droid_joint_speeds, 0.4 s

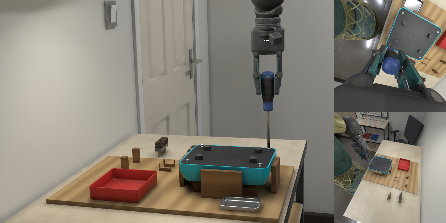R joints 165 19 41 124 -28 -59 141, 497 -24 1108, 0 1 -100, 100 4 0, 31. Torso joints 529. Base. Camera 395 1362 1339, 25 -95 -20, -97 -25 -4

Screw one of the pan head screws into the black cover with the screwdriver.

[-0.09, 0.13, 0.15, -0.04, -0.13, -0.15, -0.41, 1.00, -0.002, 0.000, 0.000, 0.000]
